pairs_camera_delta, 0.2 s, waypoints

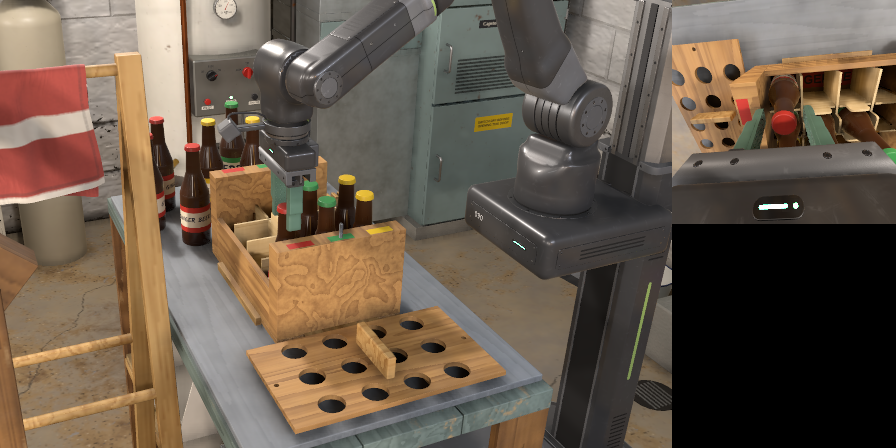R -75 -14 1251, -3 90 44, -42 -41 81, 48. Base. Camera 741, 3 -90 -44

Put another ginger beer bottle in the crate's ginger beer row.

position x=-4 y=-39 z=-9 rotation rx=-0.1 ry=+0.0 rz=+0.0 | base forward=+0 left=+0 turn_left=+0.0
